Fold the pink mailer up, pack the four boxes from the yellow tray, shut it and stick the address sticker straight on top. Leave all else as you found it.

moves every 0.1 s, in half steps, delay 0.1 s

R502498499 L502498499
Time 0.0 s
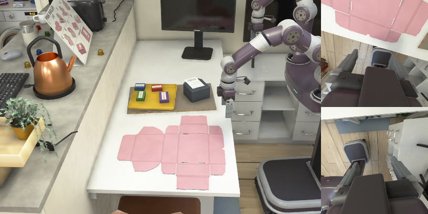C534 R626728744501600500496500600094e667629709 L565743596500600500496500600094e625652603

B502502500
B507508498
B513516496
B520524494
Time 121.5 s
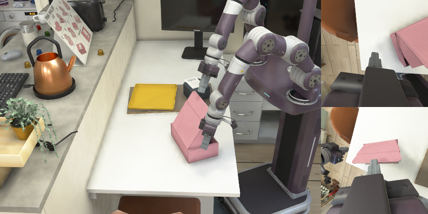C534 R535719602466588466458518589000e584618655 L532755545476597491534517592000e584644567

L418538530494578485500
L419544560495574491500
L419550580497570495500
L427550594503560498500
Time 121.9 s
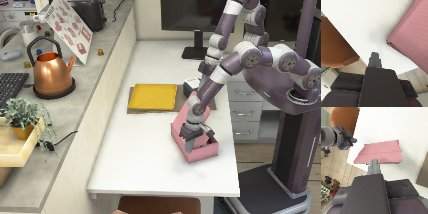C534 R536719601465587466458518589000e584618655 L516763552485599497579514559000e572659568

L442544609512544498500
L460534617522528494500
L474528625529514490500
L481520617529504490500
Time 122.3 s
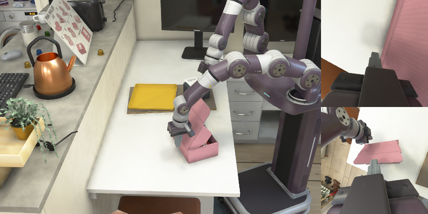C534 R536719601466587466458518589000e584618655 L506771574490599511593505535000e564673577

L485516596526500492500
L488512564518500495500
L492508530
hold
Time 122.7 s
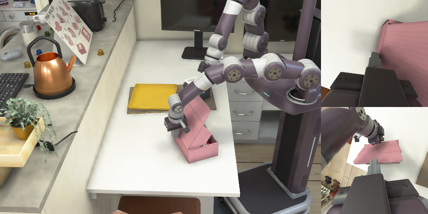C534 R536719601466587466458518589000e584618655 L504773591496597525594495534000e561681582

hold
hold
L492504502
hold
hold
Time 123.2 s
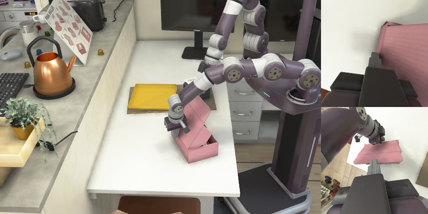C534 R536719601466587466458518589000e584618655 L504773592496597525594495534000e561682583

hold
R487504514
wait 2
R491522517496498505500 L495502503497500511500
R496532514492498509500 L496502505496502521500
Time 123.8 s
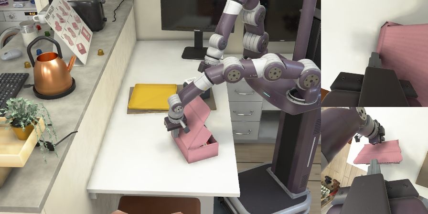C534 R536719601466587466458518589000e584618655 L504773592496597526594495534000e561682583

R497534506491496508500 L498502504495502516500
R491532505493496504500
R506538506488496507500 L494504501
R525542511483494514500
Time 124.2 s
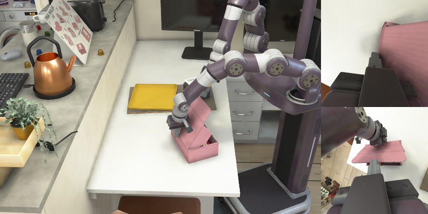C534 R537725601462584461455520587000e582620651 L505773592486596523594506533000e563675584

R532548516480492521500
R528558516482492522500
R517562513490494515500
R505562509 L496504500500500500500
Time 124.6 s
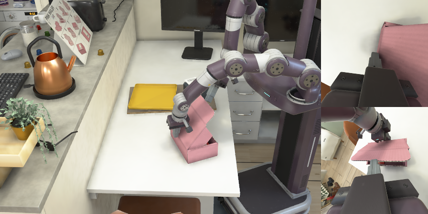C534 R545733603455572447448526581000e576626644 L504773592485596523594507534000e563676584

R493564504499500503500 L498504501499500503500
R487566501498500504500 L499504503498500504500
R487562501 L498504504495502507500
R487558501499500503500 L498504504495502512500
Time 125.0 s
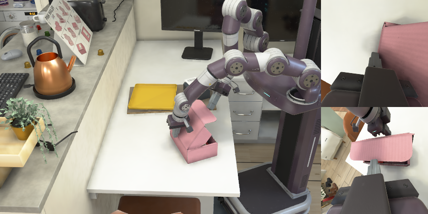C534 R546745603453568444445527579000e568638634 L504772592482596521593510534000e563674584

R489560501 L497502502489500518500
R494562501 L497502502482498522500
R494556501 L493502504478498526500
R493548499 L490500503476494527500
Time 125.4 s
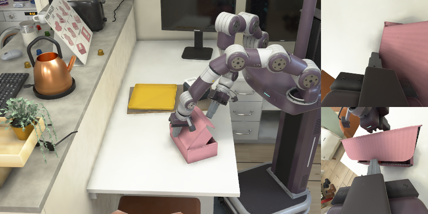C534 R545757603452567444445527579000e561652628 L504772592469594514591525533000e565669587

R488544500502502499500 L496500505482496529500
R486544499505502497500 L498502504490500531500e523482508
R487536498504502495500 L499502503496504530500
R490522499 L496500509504508528500
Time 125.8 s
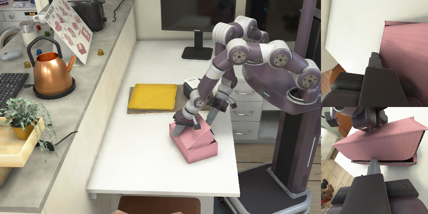C534 R544766603452569445446526580000e558661624 L503771591450587501583547530000e568665590

R497512502 L500504504502506524500
R505506504 L500506504497504527500
R512502505 L501506502493502529500
R516502507499498498500 L502506499490500531500
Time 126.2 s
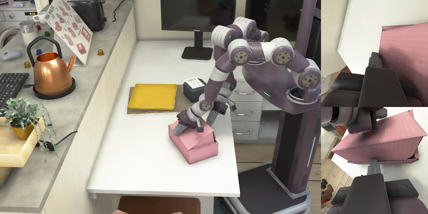C534 R544769603453570446446526580000e557664623 L503770592435576504574562526000e569666590

R519502521500498496500 L502508499489498534500
R522502543502500492500 L500506500489498534500
R515504567506502487500 L500502500490498531500
R500504585511504482500 L501502502491500528500
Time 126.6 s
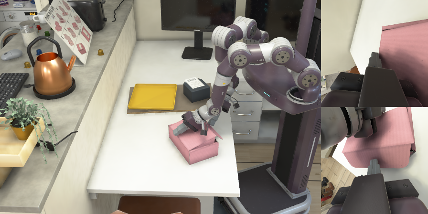C534 R549769607456572446447527580000e557664624 L503769592420560499558579521000e570671593

R492504571510504485500 L501504502492500523500
R492504534 L499506503494498517500
R495504507502500496500 L498506501495498512500
hold
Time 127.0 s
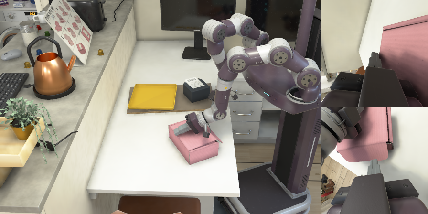C534 R549769620461578451451527583000e549661636 L504769592411546496545588516000e569677594

hold
R500500504 L498508501501500502500
R517488509e534488479
R531478514498500501500
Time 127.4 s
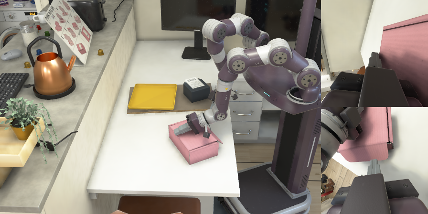C534 R549769620462579452451527583000e549661636 L504768592410544495543589515000e569678595

R525484511 Le494496494
hold
Re533492486 Le481496495
R495504503
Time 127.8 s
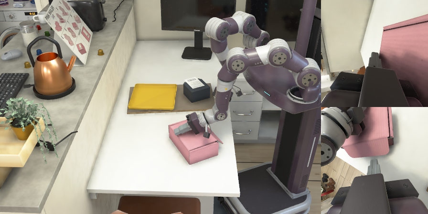C534 R555765622461578451451527583000e551659635 L504768592410544496543589515000e568678595

R497478490499498503500e552462482 L495510498503500494500
R499444470498494508500e582426483 L493510495509498483500
R497426458496492514500 L492510493512498473500
R491422452496492514500 L493510495515498466500
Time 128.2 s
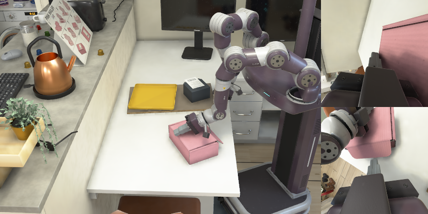C534 R555759619460577450448526582000e559651636 L503769592413550496548586518000e566675594

R481424454497494511500 L492510493516496463500
R470426459498496508500 L490508494515496462500
R466436469 L492508493511494459500
R468452479499500503500 L493508492508490461500
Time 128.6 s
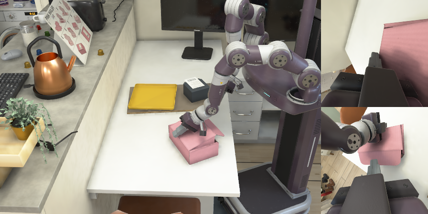C534 R552743610455572447443523579000e573634640 L502771590429570501567568528000e567668590

R476472490 L495506496505490468500
L495506498502494476500
L496506500501496481500
Re544500521 L490506503500496484500e491484496
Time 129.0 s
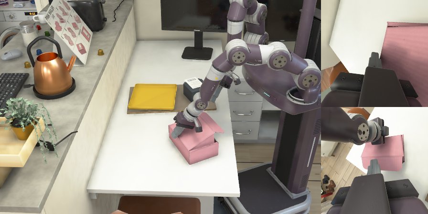C534 R548735607454571447442522579000e578627646 L502771589447585501579549535000e567666589

Re543502524 L484502504504496482500e488486495
L493506504515500473500e492498474
L498512505527506466500e495510459
L494510513530506464500
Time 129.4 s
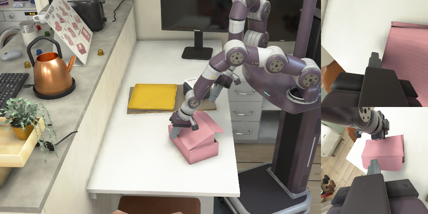C534 R549735607454571446442522579000e581628649 L502772587460592503585535539000e564666587

L490504506524504466500
L493506504517502470500
L494506501512500477500
L494504501506500487500
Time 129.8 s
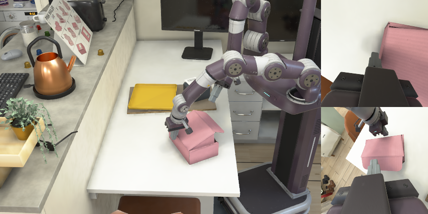C534 R548735607454571447442522579000e581628650 L502773588484596521591506540000e562676582

L494504501
hold
hold
R511534507512504484500 L498508504497500506500
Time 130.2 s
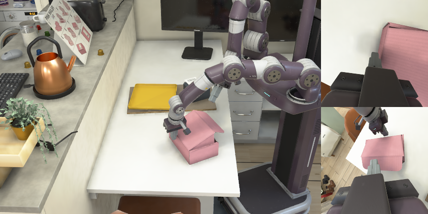C534 R548735607454571447442522579000e581628650 L502773588489596524591500541000e561679581

R526568513523506468500 L500510504494500515500
R537586516531506462500 L500510504492498518500
R539590519533508461500 L500508504492498514500
R536592519535508460500 L499506503495500507500
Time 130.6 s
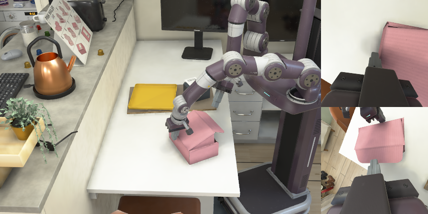C534 R554746609466585459449520584000e579631644 L503774589481596521591510541000e562674582

R527590515535506464500
R502576508528504473500
R479558500518504483500
R471532498509502492500
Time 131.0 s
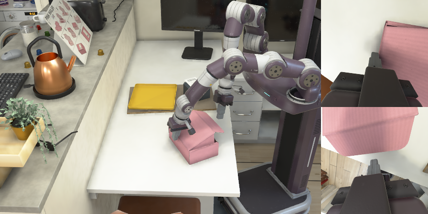C534 R559764611487598484457509590000e572642633 L503775589477596518590514541000e562672583

R470510496
R463500496
R460502495499500498500
R458506491
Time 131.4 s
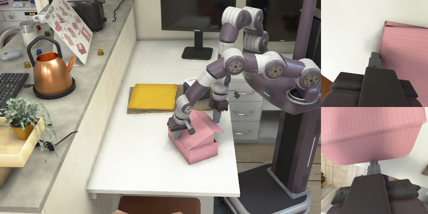C534 R554768609489599489458506591000e568646631 L503774589477596518590514541000e562672583

R456508488499500498500e507514512 Le505482493
R457510490
R462510494
R468508493
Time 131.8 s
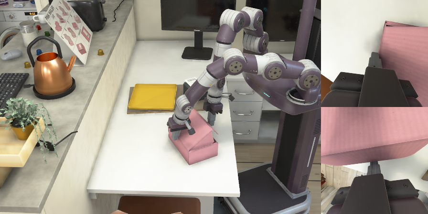C534 R547769606490599489459506591000e566649632 L503774589477596518590514541000e562673583

R473508492
R483506498
R489504501
hold
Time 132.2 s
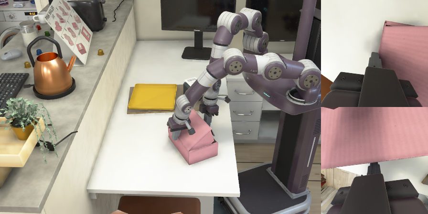C534 R543770604490599489459506591000e564651632 L503774589477596518590514541000e562672583

hold
R483500503494500506500 L492500502494500515500
R475500505488500511500 L486496503486500528500
R482502505486498512500 L485494502482498529500
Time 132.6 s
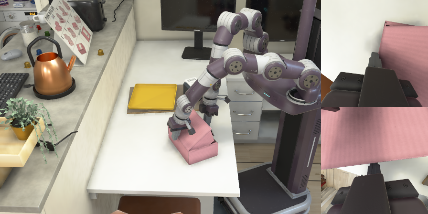C534 R542770604488599488459506591000e564651632 L503774589473595517590518541000e563671584

R488502502487498510500 L487492501483498523500
R485502502489498509500 L487492498484496521500
R485500502487498510500 L490494499485496518500
R488494500485496513500 L494496501489498513500
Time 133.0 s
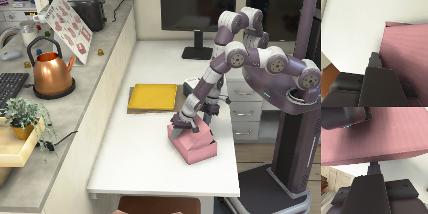C534 R541770603480596480457510590000e565651633 L501772589455589506583540538000e565667587

R488490500480496518500 L498500504495502512500
R486490499478496522500 L496502505501504513500
R487494498480496521500 L498506504502504512500
R487494498487498514500 L479496503
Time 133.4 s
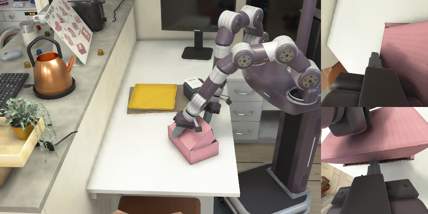C534 R540769603471590467453517587000e565652635 L504772588448586502580548536000e574670588

hold
hold
hold
R497506499497492511500 L490504503501494506500
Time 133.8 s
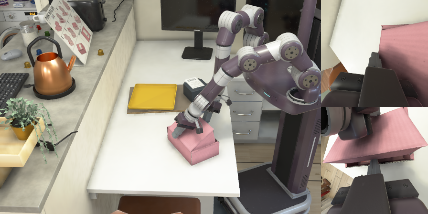C534 R540767602466586461451519585000e566652636 L503771588444583504578551535000e578673588

R496508498493486520500 L489504504501490513500
R497508499486488524500 L491502505499494519500
R497508502483492523500 L495502503495500519500
R500508504487494517500 L497504502488496519500
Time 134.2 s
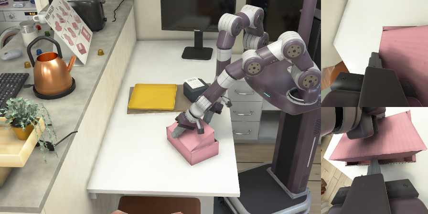C534 R540768602459579454443517580000e565656635 L502771589437578501572557538000e584679589

R503506505490498510500 L498504501480490518500e541516516
R515504510 L497504502481490520500e529508515
R525504520501500497500 L493502504485496522500e526510509
R527506540507500492500 L493502504486498524500
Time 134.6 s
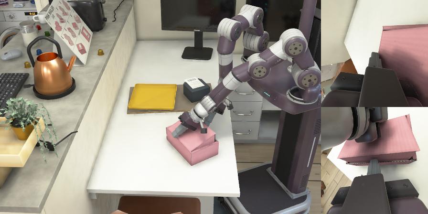C534 R542768603454571447440518578000e565660634 L502770588428568490562571534000e590684592

R516504557507502489500 L493502504487500526500
R497506575510502485500 L495502503487500526500
R478506579513502483500 L495502503488500523500
R478506554510502490500 L498504504490500519500
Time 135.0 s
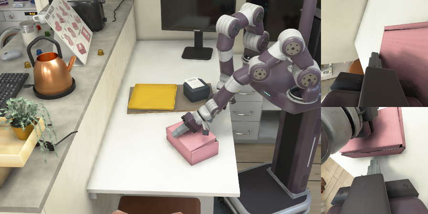C534 R546768614459577452441518579000e562657640 L501769588417553484549583526000e592688594

R490504522504502495500 L498504504493500516500
L498504501
hold
hold
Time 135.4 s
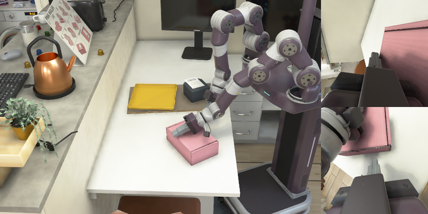C534 R543769621462581456443517580000e559655646 L502769589412544482540589522000e592691595

hold
hold
R489502534503496498500
R481500568506490499500 L497502502
R476494592504482502500 L498476501502498499500
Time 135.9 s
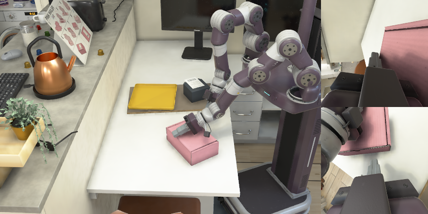C534 R543768623463582456442516580000e558654648 L502769588412544482540589522000e592691595

R473486598500474509500 L501448497508494498526
R467470592496466521500 L508452486526486492500
R463460581493458532500 L516476475541476488500
R460456567492456539500 L521494468546470488500
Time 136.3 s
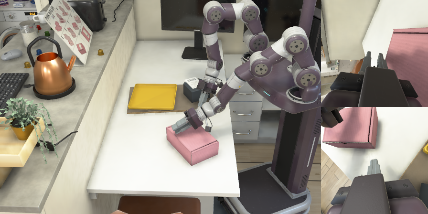C534 R537764643465579450427511568000e551652673 L503761587414547481541586531026e593681594

R461458552493460541500 L520502470542470490500
R474476531497474527500 L510504481527480494500
R488494511 L499504494510492497500
hold
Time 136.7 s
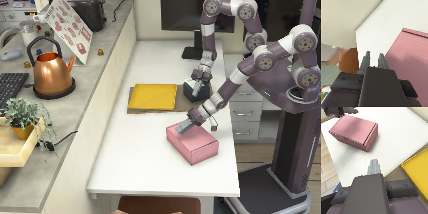C534 R531756654462567436411493545000e553650692 L508759581421558481537570561026e595674591

hold
L497502502
hold
hold
